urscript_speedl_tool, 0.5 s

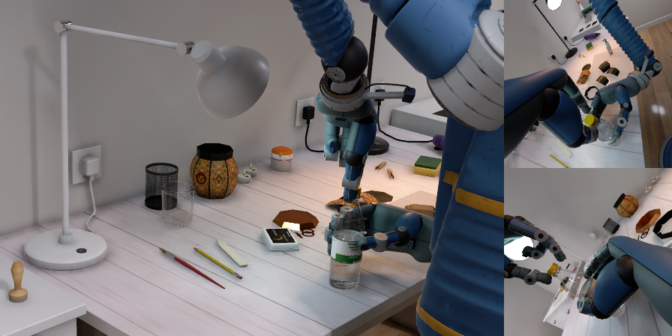R 245 671 1583, -74 -1 -67, -67 0 74, 54, tips 26 34 197, 37 114 199, 8 114 200, -22 113 194. L 234 557 1578, 0 100 0, -21 0 -98, 23, tips 27 -41 198, 28 -109 200, 11 -69 119, -18 -64 106. Camera 1528, 2 32 95, 100 -6 0

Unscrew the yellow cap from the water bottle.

speedl(in_tool([0.000, 0.000, 0.000, 0.00, 0.00, 0.00]), a=5) # right
rq_move(191) # right
set_thumb([0.000, 0.000, 0.000]) # right
set_index([0.000, 0.000, 0.000]) # right
set_middle([0.000, 0.000, 0.000]) # right
set_ring([0.000, 0.000, 0.000]) # right
speedl(in_tool([0.006, 0.005, -0.003, 0.01, 0.00, 0.00]), a=5) # left
rq_move(244) # left
set_thumb([-0.002, -0.023, -0.002]) # left
set_index([0.001, 0.022, -0.001]) # left
set_middle([0.000, -0.001, -0.002]) # left
set_ring([0.000, 0.000, 0.000]) # left
